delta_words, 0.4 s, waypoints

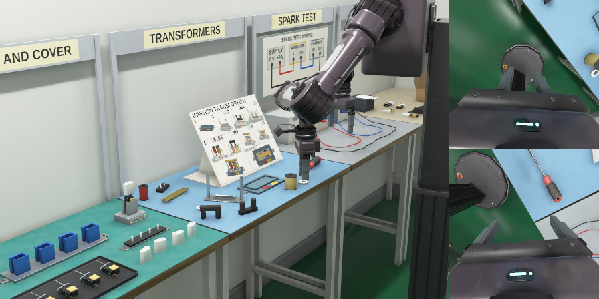R 439 591 2223, 0 100 0, -45 0 89, 110. L 246 631 1797, 0 100 0, -2 0 100, 43. Base. Camera 774, 0 29 96, 100 1 0

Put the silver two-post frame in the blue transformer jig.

R right 0 L right 0 tipaway 0 B593522451
